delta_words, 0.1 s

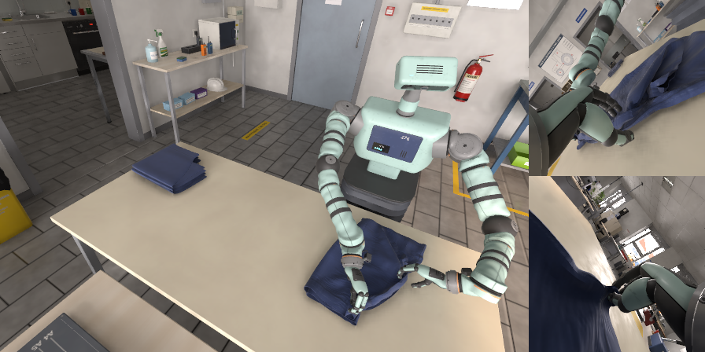R 301 773 402, -19 87 -45, 11 -44 -89, 0, tips 14 38 102, 18 49 105, 2 45 104. L 510 776 504, -34 92 20, 79 40 -47, 38, tips 13 -14 104, 18 -65 105, 3 -65 105. Base. Camera 811, 3 60 80, 100 -5 0

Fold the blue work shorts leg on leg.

R right 0t504529482i498474486m503492495 L right 9 up 7 near 1 tipnear 4 tipright 7 open 4t500503500i500498500m500498500 B500500500
